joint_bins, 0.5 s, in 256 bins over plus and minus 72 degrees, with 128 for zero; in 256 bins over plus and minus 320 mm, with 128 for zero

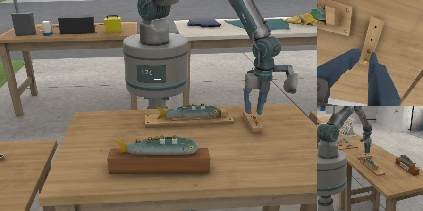R joints -47 59 79 0 43 38, 477 473 75, 0 -1 -100, -15 99 -1, 26. Torso joints 314. Base. Camera 1603 261 631, -89 -14 -44, -14 99 -2

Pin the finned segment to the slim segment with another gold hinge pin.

128 128 128 128 128 128 75 128 128 128 128
